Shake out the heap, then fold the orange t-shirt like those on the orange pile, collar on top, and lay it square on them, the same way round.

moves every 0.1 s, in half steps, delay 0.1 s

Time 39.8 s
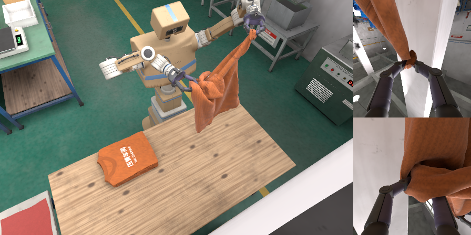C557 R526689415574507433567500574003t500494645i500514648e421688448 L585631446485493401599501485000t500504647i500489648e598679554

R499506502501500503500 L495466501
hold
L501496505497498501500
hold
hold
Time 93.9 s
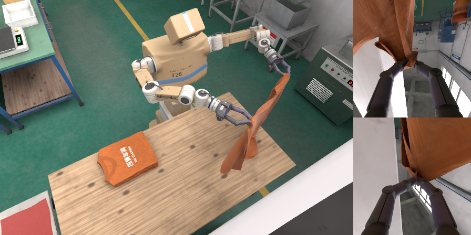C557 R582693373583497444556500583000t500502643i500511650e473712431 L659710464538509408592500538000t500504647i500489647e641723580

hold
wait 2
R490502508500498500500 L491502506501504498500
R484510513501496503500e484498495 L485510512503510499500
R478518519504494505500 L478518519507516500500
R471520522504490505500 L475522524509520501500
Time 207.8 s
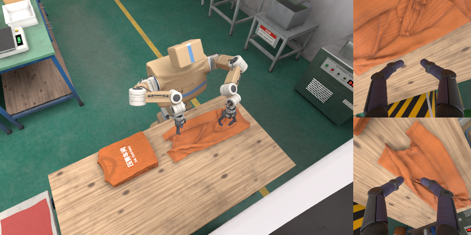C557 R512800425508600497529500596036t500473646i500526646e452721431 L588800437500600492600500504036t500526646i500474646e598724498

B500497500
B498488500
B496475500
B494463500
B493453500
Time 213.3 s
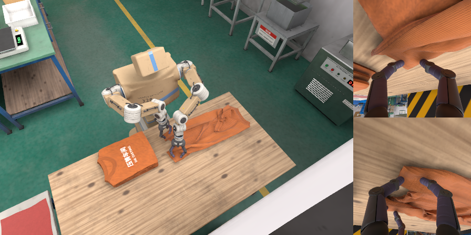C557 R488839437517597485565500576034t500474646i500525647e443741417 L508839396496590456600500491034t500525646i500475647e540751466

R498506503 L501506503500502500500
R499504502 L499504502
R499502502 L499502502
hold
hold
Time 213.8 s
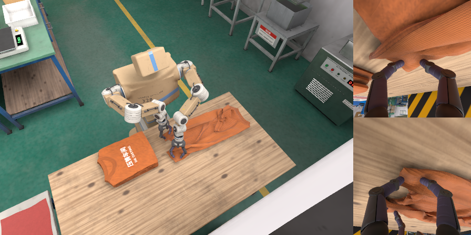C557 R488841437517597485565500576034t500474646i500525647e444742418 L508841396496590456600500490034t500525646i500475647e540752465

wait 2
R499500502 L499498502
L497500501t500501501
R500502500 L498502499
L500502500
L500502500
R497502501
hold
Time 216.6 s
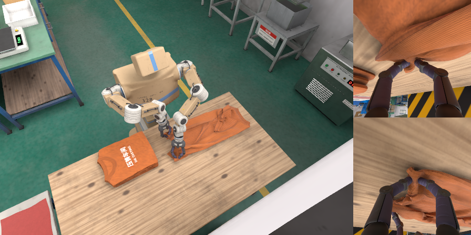C557 R488841437517597486565500576010t500494647i500521646e443742417 L507841395496590456600500490009t500513647i500488647e540753465

Rt500513493i500480493 Li500507499
Rt500524484i500463481
R499502502t500531476i500453469 Lt500493498i500510496
L501504503t500480491i500527484
R499502502i500455471 Lt500469482i500541469
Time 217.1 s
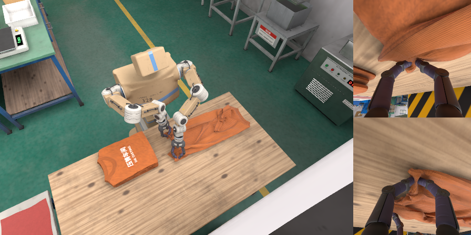C557 R488841436517597485565500576003t500498645i500518645e444742417 L507841395496590456600500490005t500514647i500493647e540753465

Lt500467479i500543464
R499502502
hold
L499504502
R501504503
hold
R499502502
hold
hold
R499504502
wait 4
R499502502 L498506503
hold
L498504503
hold
hold
R498494503 L499494502501500503500
R496482507 L499482502
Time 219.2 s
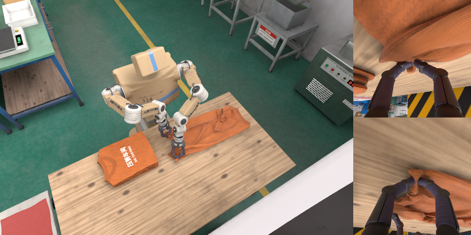C557 R488841436517597486565500576003t500499645i500518645e444743417 L508841395496590456600500490000t500511645i500494646e540753465

R494466510 L498468499497500505500
R490452513 L498454499496500507500
R490448513 L497448498497500510500
R489450510 L495448497497500510500
R489448507 L493448496495500509500
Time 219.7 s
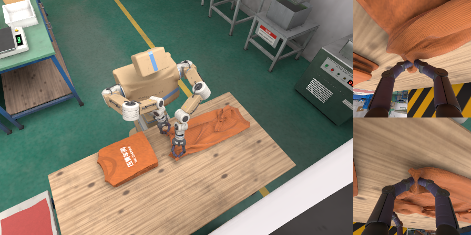C557 R486833439517597485565500576003t500499645i500518645e441736418 L507833394491588454599505490000t500511645i500495646e543749467

R487450506 L493450496495500509500
R488448504 L493448496494500510500
R487450502e472466504 L493450496494500510500
R488448500 L490448494493500512500
R484450500 L486450492494500513500e510484511
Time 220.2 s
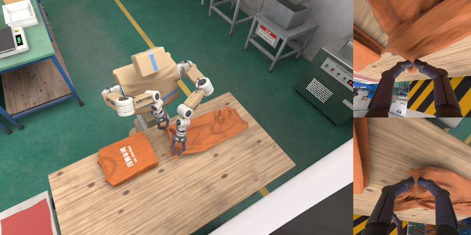C557 R483819439517597485565500576003t500499645i500518645e434727420 L506820392484585450599513490000t500511645i500495646e548743471

R481452496 L486452492494500513500
R480452495 L485452491492500514500
R480452495 L482454491492500514500
R480452495 L482452491493500512500
R478454494 L480452490493500512500
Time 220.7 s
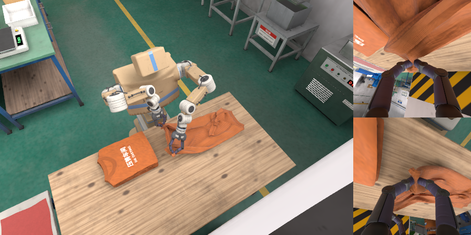C557 R479807438517597485565500576003t500499645i500518645e425719420 L501807390474579445596524489000t500511645i500495646e551740473

R476454493 L480454490493500515500
R477454491499500502500 L480454490493500515500
R478454489498500503500e467476513 L479456492492500514500
R477454491499500506500e469470524 L477456491491500515500
R477456491497500510500e471466532 L476456490491500515500
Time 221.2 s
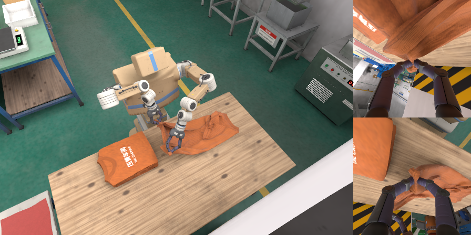C557 R473795435516597485565501576003t500499645i500518645e415713422 L496795386465572440593535487000t500511645i500494646e552739474

R476456490495500509500e477472530 L477456488491500515500
R474456489495500509500e481478524 L476458490492500514500
R472458488495500509500e482482522 L474458489492500514500
R474460489495500509500e484482523 L472460488492500514500
R479468492496500507500e489484522 L477468491493500512500
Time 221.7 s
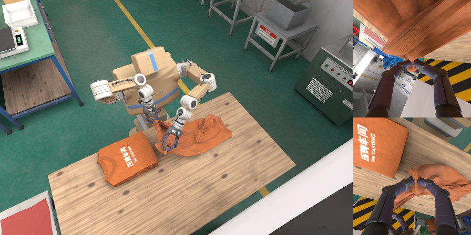C557 R466783432509598481564509576003t500499645i500518645e408706429 L489784383456562435587546484000t500511645i500494646e552739474

R485474493497500505500e490486520 L485476493495500509500
R492486498e497494512 L492486498497500505500
R497494501499500502500
hold
hold
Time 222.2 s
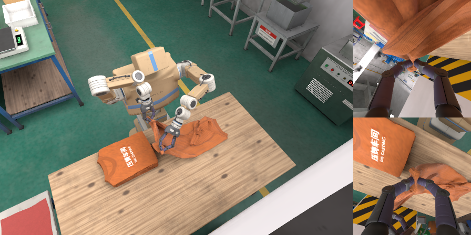C557 R463778430505598479564512576003t500499645i500518645e405703433 L486779381452556433584551483000t500511645i500494646e551739474

hold
hold
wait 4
R499508502 L499506502
R500518500 L502516501
R501528498 L503528499
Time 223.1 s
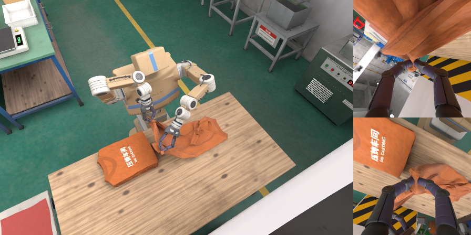C557 R463780430505598479564513576003t500499645i500518645e405704433 L486780381452556433584551483000t500511645i500494646e552740474

R502536497 L505534499
R502540497 L505538499e504522493
R502540497 L505538499e503518495
R501532498 L503532499e501518494
R501522498 L502522501
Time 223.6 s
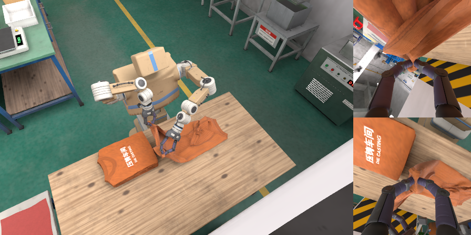C557 R464790428505598479564513576003t500499645i500518645e409707427 L487790380452556433584551483000t500511645i500494646e553745473

R500510500 L501508503
L501502503
hold
hold
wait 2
B500494500
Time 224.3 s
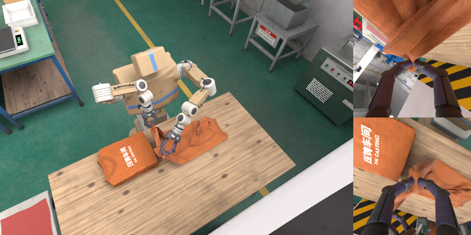C557 R464792428505598479564513576003t500499645i500518645e410709426 L487793379452556433584551483000t500511645i500494646e553747472

B500481500
B500467500
B500461499
B500464499
B500478500
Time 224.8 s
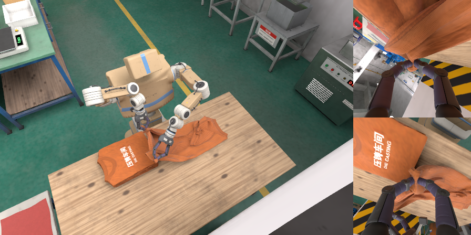C557 R450792421505598479564512576003t500499645i500518645e399709420 L474793372452556433584551482000t500511645i500494646e542747466

hold
hold
hold
hold
hold
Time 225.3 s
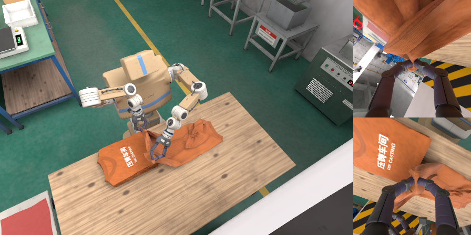C557 R449792420505598479564513576003t500499645i500518645e395708418 L472792371452556433584552482000t500511645i500494646e538747464

hold
hold
hold
hold
hold
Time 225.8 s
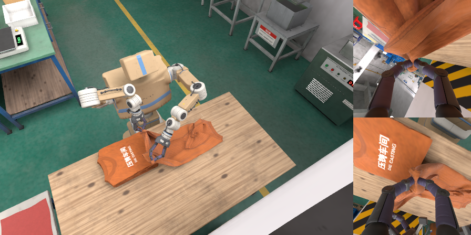C557 R448792419505598479564513576003t500499645i500518645e394709418 L472793371452556433584551483000t500511645i500494646e538747464

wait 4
B500505500
B500514500
B500526500
B500536499
B500546499
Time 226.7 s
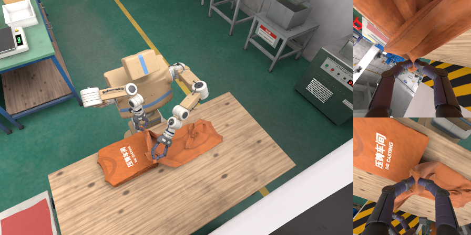C557 R452792422506598479564512576003t500499645i500518645e400709420 L476793373452556433584551483000t500511645i500494646e543747467

B500554500
B500559500
B500564499
B500567499
B500568500
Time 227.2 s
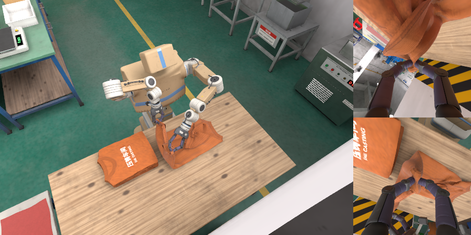C557 R479792436505598479564513576003t500499645i500518645e425709434 L502793387452556433584551482000t500511645i500494646e569747480

B500564500
B500563499
B500557499
B500549500
B500541500
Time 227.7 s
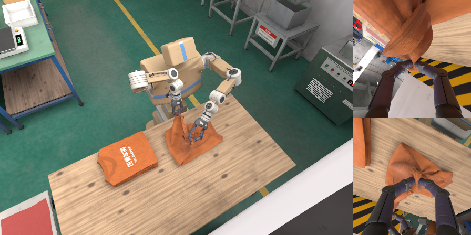C557 R509792452505598479564513575003t500499645i500518645e455709450 L532792403451556433584552482000t500511645i500494646e599747495

B500532500
B500521500
hold
hold
hold
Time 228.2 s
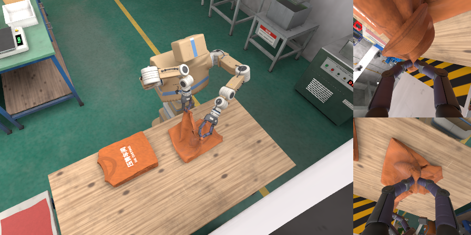C557 R522792459505598479564513575003t500499645i500518645e467709457 L545792410451556433584552482000t500510645i500494646e611747502

hold
hold
hold
hold
hold
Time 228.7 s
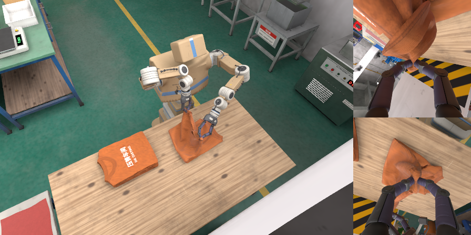C557 R521792458505598479564513575003t500499645i500518645e467709457 L545793410451556433584551482000t500510645i500494646e611747502

hold
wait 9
Re505510487
Re511520478
R501500503e513522478 L502498504
R506504506e514514488 L508504507
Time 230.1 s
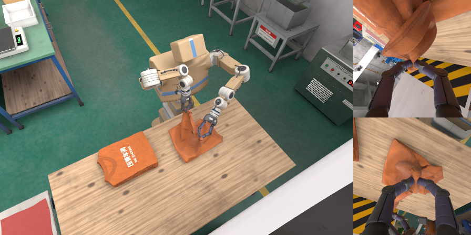C557 R521792458505598479564513575003t500499645i500518645e468710455 L544793410451556433584551482000t500510645i500494646e611747502

R514510511501500498500e516504500 L514510511
R524520514e521500508 L526520515
R529526515499500497500e526498511 L533526519
R530528516500500496500e530506504 L534528520
R530526516502500497500e533514496 L533526519
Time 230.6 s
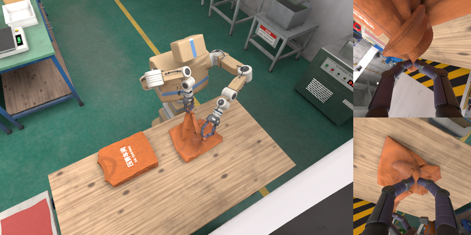C557 R527798461507598480565511575003t500499645i500518645e474712455 L551798413451556433584551482000t500510645i500494646e617749504

R530528516502500497500e535518495 L534528518
R530530516502500497500e535520495 L533530519
R529530515502500497500e534520494 L531530518
R529530515500498496500 L531530518
R528530516500498496500 L531530518
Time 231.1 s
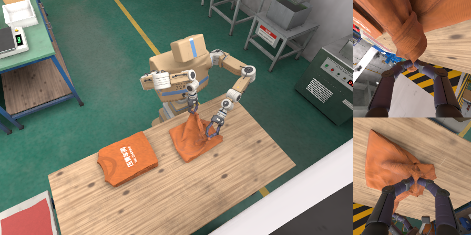C557 R535806464509598482565508576003t500499645i500518645e483716455 L560806417451556433584551482000t500510645i500494646e625754509

R528532516503500495500 L532530517
R529530515503500495500 L531530518
R529532515501500494500 L531530518
R529532515501500494500 L532532517
R527532514 L530532516
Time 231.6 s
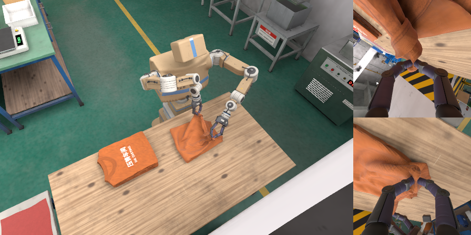C557 R543815468513598483565504576003t500499645i500518645e492722455 L568815422451556433584551482000t500510645i500494646e631760514

R527532514502500497500 L528532516
R527534514503500495500 L528532516
R524534514 L528532516
R521534512500498496500 L526534515
R519536511500498496500 L524536514e509518512
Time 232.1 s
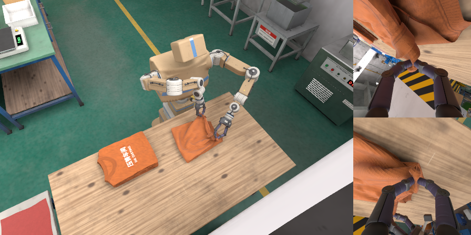C557 R551825471516598485565501576003t500499645i500518645e500729456 L577825426451556433584551482000t500510645i500494646e636766519

R517536510 L521534512e507516511
R512530507e520536498 L517530510
R507520504e513532494 L511520509
R502508504e506518494 L502508504
hold
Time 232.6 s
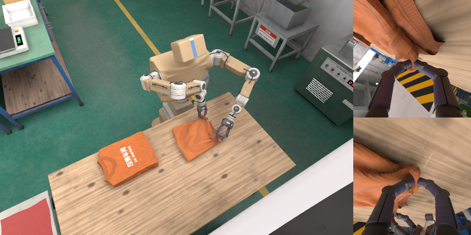C557 R555833473517597485565500576003t500499645i500518645e506737456 L582833428451556433584552482000t500510645i500494646e639770522

hold
hold
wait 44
Re500512493
Re499524486
Re500532481
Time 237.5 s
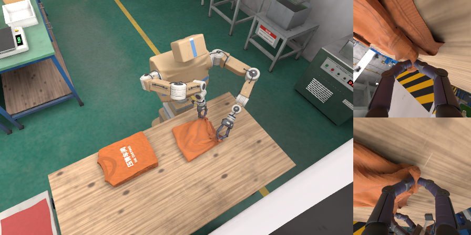C557 R555833473517597485565500576003t500499645i500518645e506738455 L582833428451556433584552482000t500510645i500494646e638770522

R492488498 L494488499
R484478495e487486495 L486478496
R476466493e476470493 L475464492
R469456489 L466450487
R464450486 L464446483
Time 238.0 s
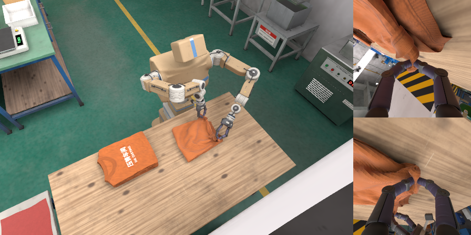C557 R553829472517597485565500576003t500499645i500518645e503738452 L579829427451556433584552482000t500510645i500494646e638768520

R462448486 L464446483
R460450485e458480480 L464448483
R460450485 L464448483
R458452484 L462450482
R457454482 L461452484e470468475
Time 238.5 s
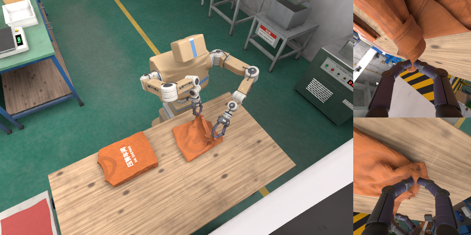C557 R543816468518597485565500576003t500499645i500518645e492731447 L570816422451556433584551482000t500510645i500494646e633761515

R457454482 L461452484499500502500
R457454482 L462454482498500503500
R457454482 L464456483
R457454482 L464456483498500503500
R456456483 L463458485
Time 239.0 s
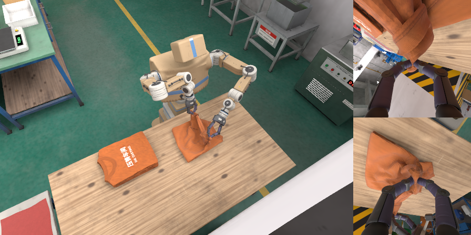C557 R532804463518597485565500576003t500499645i500518645e477724444 L560804417450555433583553482000t500510645i500494646e626754510

R455456482 L464460483498500503500
R453460481 L465462484496500502500
R454466480 L465466484496500502500
R449474477 L467474485498500503500
R448484478 L472484488498500503500
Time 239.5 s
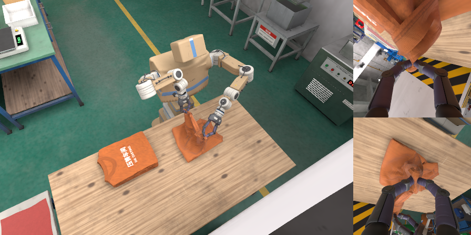C557 R520794457518597485565500576003t500499645i500518645e460721443 L551794412449552432582554481000t500510645i500494646e619750505

R449504479 L477504491
R455526482e458520489 L482526494499500502500
R473542491 L494542499
R493550500498500503500 L504550505499500497500e499522495
R516548512498500508500 L518550513502500497500e507522500
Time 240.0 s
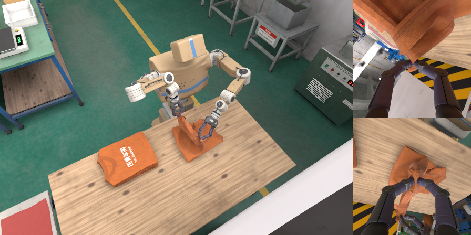C557 R508798451518597485565500576003t500499645i500518645e448724440 L545798409448551431581556480000t500510645i500494646e615754502

R536540521496500507500 L531540518502500497500e522518511
R547534526497500505500 L540534524502500497500
R549532527497500505500 L540530523502500497500
R548528524497500505500 L540528523502500497500
R550530525497500505500 L541530522502500497500
